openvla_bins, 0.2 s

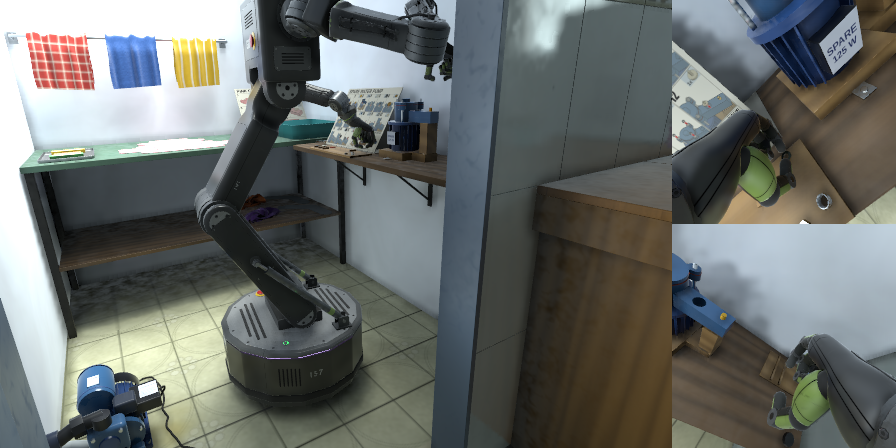R 322 -440 1258, 4 95 32, 87 -19 46, 23, tips 17 21 106, 17 73 107, 6 44 74, -10 40 66, -21 39 60. L 119 -312 1691, 3 94 33, -93 14 -33, 3, tips 17 -33 107, 18 -58 108, 7 -43 69, -10 -41 61, -21 -40 55. Base. Camera 1027, -3 -95 -32

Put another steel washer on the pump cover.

128 128 128 128 128 128 63 128 128 128 128 128 128 128 128 128 128 128 128 128 128 128 128 110 122 128 128 128 1 128 128 128 128 128 128 128 128 128 128 128 128 128 128 128 128 128 128
